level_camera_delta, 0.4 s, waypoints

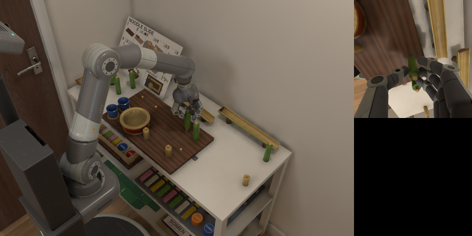R 45 1233 1239, 9 100 4, 92 -10 38, 23, tips 0 -22 176, 30 18 177, 0 24 179, -30 18 177. Base. Camera 1371, 0 71 70, 100 0 0

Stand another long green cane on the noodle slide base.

R497503500500500501485t500503499i500501501m500494498r500501500 B500500500
